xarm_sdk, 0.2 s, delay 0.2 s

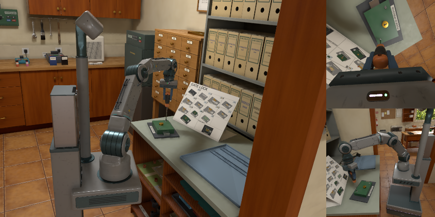R 436 502 204, 0 1 -100, -95 31 0, 32. Base. Camera -33 -1118 750, 25 91 -35, 97 -24 7
arm.set_servo_cartesian([435.6, 502.1, 203.8, -180.0, 0.5, -107.8])
arm.set_gripper_position(243)
base.move(0.0, 0.0, 0.0)

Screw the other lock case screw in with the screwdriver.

arm.set_servo_cartesian([434.6, 502.2, 208.6, -180.0, 0.3, -95.8])
arm.set_gripper_position(169)
base.move(0.0, 0.1, 0.0)
